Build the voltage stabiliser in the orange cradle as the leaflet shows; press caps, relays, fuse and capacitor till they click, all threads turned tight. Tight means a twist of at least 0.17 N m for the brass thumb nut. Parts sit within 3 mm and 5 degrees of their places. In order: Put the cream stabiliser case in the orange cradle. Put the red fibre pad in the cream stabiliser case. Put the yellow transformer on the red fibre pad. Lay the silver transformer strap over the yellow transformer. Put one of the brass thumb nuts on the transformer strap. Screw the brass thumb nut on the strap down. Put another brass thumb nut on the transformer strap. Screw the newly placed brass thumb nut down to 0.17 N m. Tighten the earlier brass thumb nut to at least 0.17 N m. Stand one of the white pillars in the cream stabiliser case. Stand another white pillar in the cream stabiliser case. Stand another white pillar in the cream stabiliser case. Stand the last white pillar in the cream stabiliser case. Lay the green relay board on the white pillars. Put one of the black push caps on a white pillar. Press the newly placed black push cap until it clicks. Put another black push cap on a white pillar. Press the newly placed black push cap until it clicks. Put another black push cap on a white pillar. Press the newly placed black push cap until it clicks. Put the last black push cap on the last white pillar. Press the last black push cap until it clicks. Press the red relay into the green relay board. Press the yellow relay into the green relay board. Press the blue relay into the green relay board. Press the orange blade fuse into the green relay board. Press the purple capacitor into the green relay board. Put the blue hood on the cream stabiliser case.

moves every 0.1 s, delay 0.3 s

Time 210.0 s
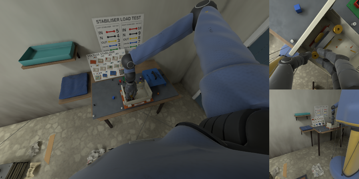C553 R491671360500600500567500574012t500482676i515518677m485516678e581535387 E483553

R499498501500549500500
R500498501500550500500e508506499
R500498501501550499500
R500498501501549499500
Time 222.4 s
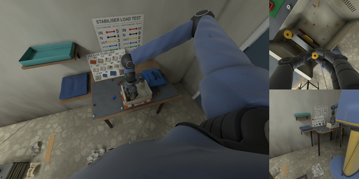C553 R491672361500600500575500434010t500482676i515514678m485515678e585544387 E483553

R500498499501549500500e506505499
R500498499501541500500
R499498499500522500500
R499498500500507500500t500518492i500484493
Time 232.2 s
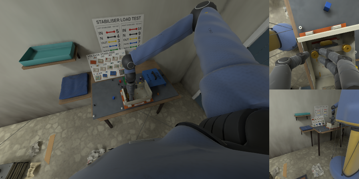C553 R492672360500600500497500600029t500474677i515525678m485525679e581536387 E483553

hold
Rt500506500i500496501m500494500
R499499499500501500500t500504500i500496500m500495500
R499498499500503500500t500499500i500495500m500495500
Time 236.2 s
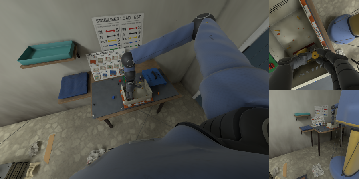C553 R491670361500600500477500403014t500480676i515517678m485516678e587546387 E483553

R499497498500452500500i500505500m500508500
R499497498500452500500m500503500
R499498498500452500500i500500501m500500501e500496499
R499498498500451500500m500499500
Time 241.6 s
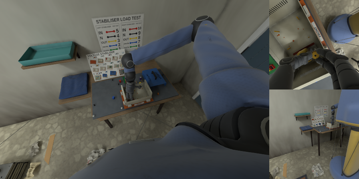C553 R492672361500600500473500404010t500484676i515517677m485516677e587549387 E483553

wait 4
R499498498500499500500t500511495i500491497m500492497e501497501
R499498498500498500500t500501500i500499500m500499500e499489500
R498498498500493500500t500499500i500501500m500501500e496484500
R499497498500487500500t500498500i500502500m500503500
R499497499500476500500t500497500i500504500m500504500e501491500
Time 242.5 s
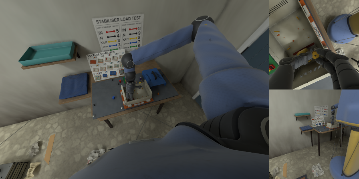C553 R492672361500600500474500404010t500483676i515517678m485516677e587549387 E483553

R499497499500465501500t500493500i500507500m500508500
R499497499500457500500t500492499i500507500m500508500
R499498498500452500500t500495499i500504500m500505500e500493500
R498497498500451500500i500501500m500501500
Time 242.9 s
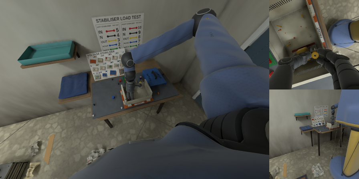C553 R491670361500600500493500400017t500480677i515520678m485519678e585542387 E483553

R499498498500453500500
R500498498500453500500e504502499
R499497498500453501500
R499498497500452500500
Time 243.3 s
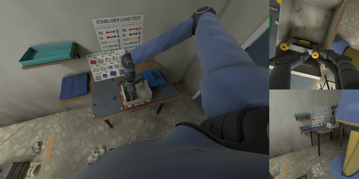C553 R491671361500600500557500418030t500473676i515526678m485526678e583540387 E483553

R500498497500451500500
R500499497500451500500e499496499
R500499498500451500500
R499499498500451500500e500494500
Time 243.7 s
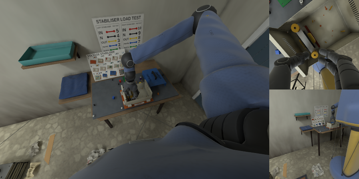C553 R491670361500600500597500474029t500473676i515525678m485525678e583539387 E483553

R499500498500451500500t500499501
R500501498500451500500e500493500
R500501498500451500500
R500499498500451500500
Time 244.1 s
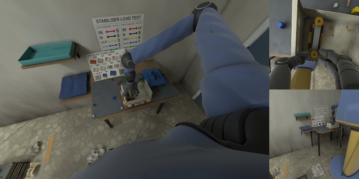C553 R491670360500600500589500545029t500474676i515525678m485525678e582536387 E483553

R500500498500451500500e499495499
R500500499500455500500
R500500499500472500500
hold
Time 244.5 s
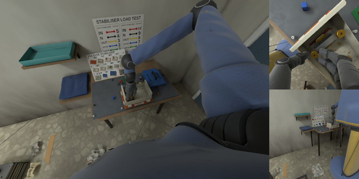C553 R491671360500600500538500593030t500473677i515525678m485525678e580534387 E483553

hold
Rt500501500i500499500
Rt500505500i500495500m500496500
Rt500505500
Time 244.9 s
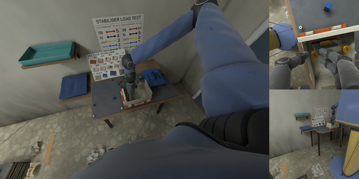C553 R492671360500600500496500600030t500473677i515525678m485525678e580532387 E483553

R499498499500501500500t500505500i500495500m500496500
Rt500505500i500495500m500496500
R499499499500504500500t500505500i500495500m500496500
R499499499500510500500t500500499i500495500m500496500
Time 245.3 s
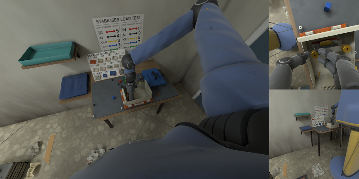C553 R492671360500600500497500600022t500477677i515521678m485522678e580532387 E483553

R499499499500522500500i500500499m500496501
R498499499500537500500t500500499i500501499m500496500e504506500
R498499499500546500500i500501500m500495500
R498499499500549500500m500498499
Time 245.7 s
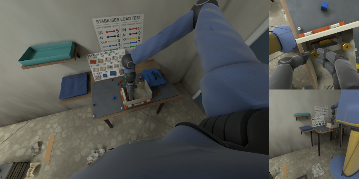C553 R491671360500600500508500600016t500479677i515517678m485518678e580532387 E483553

R498499498500549500500t500509497i500493498m500492497e505507500
R498499499500549499500t500517493i500487495m500486494
R498499499500549499500t500520492i500484494m500483493
R498498500501549500500t500518492i500487495m500483493
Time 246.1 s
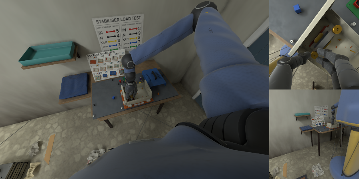C553 R491671360499600500568501574016t500479676i515518678m485516679e582535387 E483553

R499498500501549500500i500486495m500482492e505508499
R499498500500549500500
R499498500500549500500i500487495e506505499
R499498500500548500500
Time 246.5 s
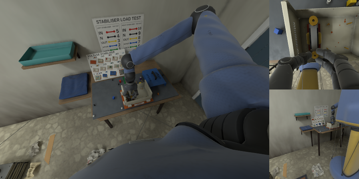C553 R491672360500600500599500511011t500482675i515515677m485515678e582539387 E483553

R499498500501549499500
R499498500500549499500
R499498500500549500500e507506499
R500498500501550500500
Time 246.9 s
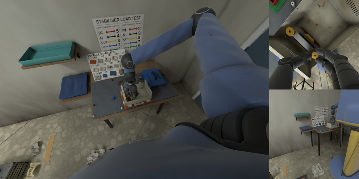C553 R491672361500600500582500442010t500482675i515515677m485515678e584541387 E483553

R500498500501549500500
R500498500500549500500e507508498
R500498500500544500500
R499498499500525500500
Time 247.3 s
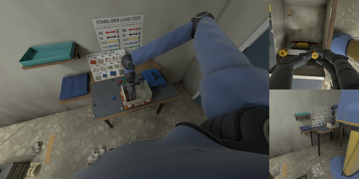C553 R491673361500600500523500403010t500482675i515515677m485515678e585545387 E483553

hold
hold
R499499499500500500500
hold
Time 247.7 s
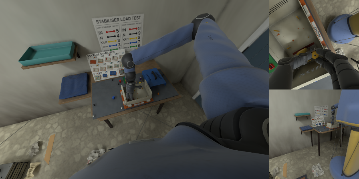C553 R491672361500600500474500403010t500482675i515515677m485515678e586547387 E483553

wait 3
R499498499t500509497i500493498m500491497
R499498500500498500500t500501500i500499500m500499500
R499498500500493500500t500499500i500501500m500501500
R499498500501487500500t500497500i500502500m500502500
R499498499501475500500t500496499i500503499m500503499
R499497499500464500500t500494500i500506499m500508499e500493500
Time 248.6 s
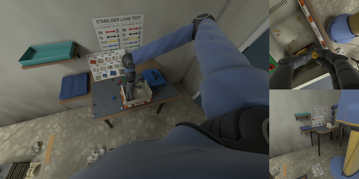C553 R491671361500600500474499403012t500481676i515516678m485516678e587547387 E483553

R499497499500457500500t500496501i500507500m500509500
R499497498500453500500t500497501i500505500m500506500
R499499497500451500500i500502501
R499497498500451500500e500492499
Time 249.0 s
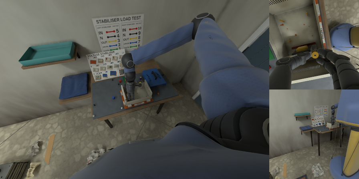C553 R491672361500600500508500400020t500477675i515520677m485520678e586546387 E483553

R499497498500452500500
R499497498500452500500
R499497498500451500500e500493500
R500500497500451500500
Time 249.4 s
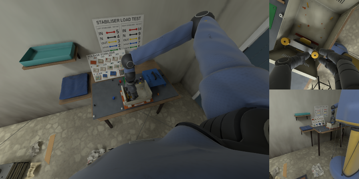C553 R491671361500600500571500430029t500474676i515525678m485526678e585542387 E483553

R499499497500450500500e499494500
R500500497500451500500
R500499498500451500500e500495499
R500500498500451500500t500498501
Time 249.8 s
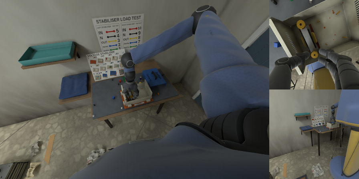C553 R491670361500600500600500493029t500474676i515525678m485526678e583539387 E483553

R499500498500452500500e500493500
R500500498500451500500
R500500498500451500500
R500500498499451500500e500496499
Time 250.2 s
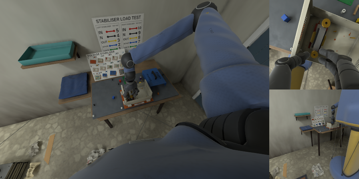C553 R491670360500600500579500561029t500474676i515525678m485526678e582536387 E483553

R500500499500457500500
R500499499500475500500
hold
hold
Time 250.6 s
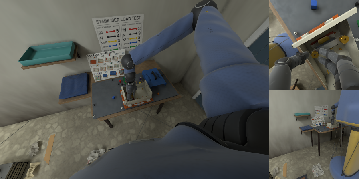C553 R491671360500600500518500598030t500473677i515525678m485526678e580534387 E483553

hold
Rt500506500i500495500m500496501
hold
R500499499t500506500i500494500m500495500
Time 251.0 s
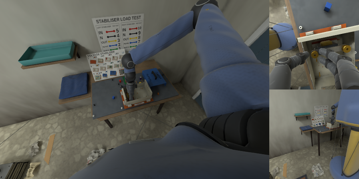C553 R492671360500600500496500600030t500473677i515525678m485526678e580532387 E483553

R500499499500501500500t500506500i500494500m500494500
R499499499500503500500t500506500i500494500m500494500
R499499499500507500500t500501500i500498500m500494500
R499499499501516500500t500500499i500500499m500494499e502502500
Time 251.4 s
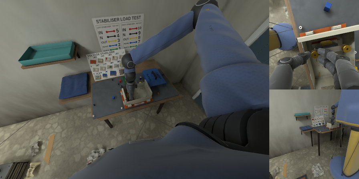C553 R492671360500600500497500600019t500479677i515520678m485521678e580533387 E483553

R498500499501531500500i500500499m500493499
R498499499500543500500t500508497i500495498m500496498
R498499499500548500500t500517494i500488496m500491496e506507500
R498499499500549500500t500523490i500483494m500485493
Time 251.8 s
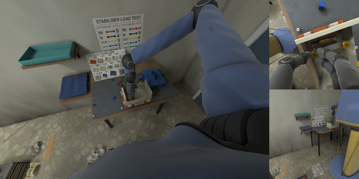C553 R491671360500600500515500599014t500479677i515518678m485515679e581533387 E483553

R498499500500549500500t500524490i500484494m500484493
R498498500500549500500t500522490e504508499
R499498501501549499500i500484494
R499498501501549499500
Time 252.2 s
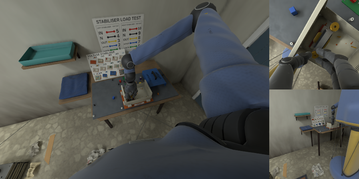C553 R491672360500600500575500566010t500482677i515515678m485515678e581536387 E483553

R499498501500549500500e508507499
R499498501500549500500
R500498501501549500500
R500498501501549500500e508507499
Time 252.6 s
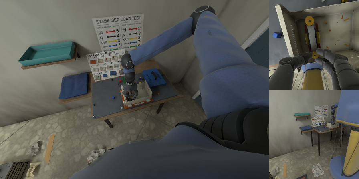C553 R491671360500600500600500500010t500483677i515516678m485515678e582539388 E483553

R500498501500549500500
R500498500500550500500
R500498500500549499500e505508499
R500498500500549499500t500518492i500486494m500485494
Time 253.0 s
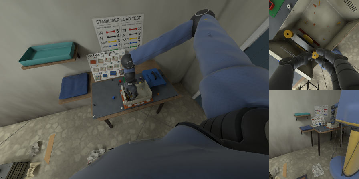C553 R491672361500600500575500434010t500483677i515516678m485515678e584543387 E483553

R500498499501550500500t500520491i500484493m500483493e506506498
R501498499501549500500t500521490
R500498499500533500500t500519492i500485494m500484494
R499498499500514500500t500521490i500484493m500482492
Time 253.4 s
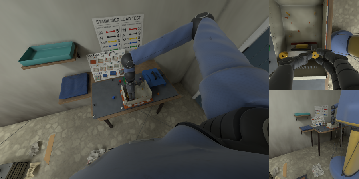C553 R491671361500600499513499401010t500483677i515516678m485515678e586545387 E483553

R499498499
hold
hold
R499498499500502500500
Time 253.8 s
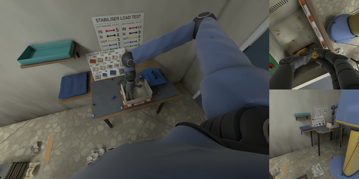C553 R491669361500600500474500403010t500483677i515515678m485515678e587545387 E483553

R499498499500504500500
R499498499500505500500
R499498499500505499500
R499498499500504499500
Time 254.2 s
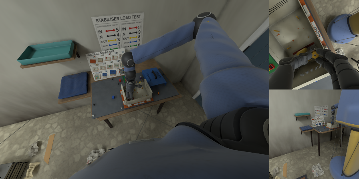C553 R491669361500600500473500404010t500483677i515515678m485515678e587545387 E483553

hold
hold
Rt500513495i500490496m500489496
Rt500502499i500498499m500498499
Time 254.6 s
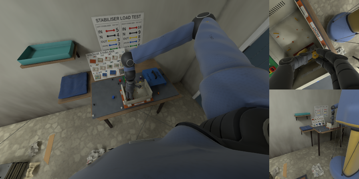C553 R491669361500600499468500405010t500483677i515515678m485515678e587545387 E483553

Rt500499500i500501500m500501500
Rt500498500i500502500m500502500
Rt500497500i500503500m500503500
Rt500494500i500506500m500506500
Rt500494500i500508500m500507500
Ri500508500m500505500
Ri500503500
hold
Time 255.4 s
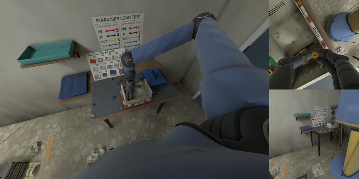C553 R491669361500600500468500405019t500478677i515520678m485520678e587545387 E483553

R500497499i500499500
R500492499i500499500e503490499
R500486499e502478499
R499481499500497500500e501472498
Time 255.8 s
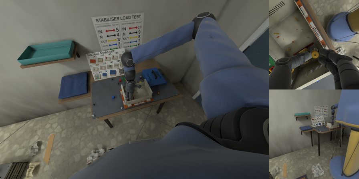C553 R491669361500600500468500405029t500474677i515526678m485525678e587545387 E483553

R499482501501491500500e500478497
R498489503500482500500e503489498
R497494505500473500500e502495499
R496498508500463500500e501496500
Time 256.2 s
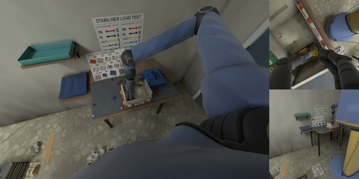C553 R492665361500600500469500405029t500474677i515525678m485525678e586538386 E483553

R496500509500456500500e500496500
R496499510500454500500e497494499
R496498509500453500500e498494499
R495498509500452500500e499495500
